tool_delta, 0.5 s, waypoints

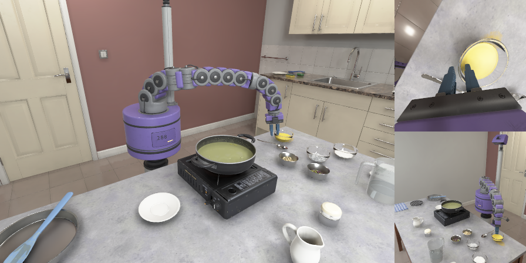R 472 535 1218, 17 99 -2, 98 -17 -14, 24. Base. Camera 583, 0 40 92, 100 0 0

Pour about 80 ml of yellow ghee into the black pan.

R500500500500500500476 B500500500
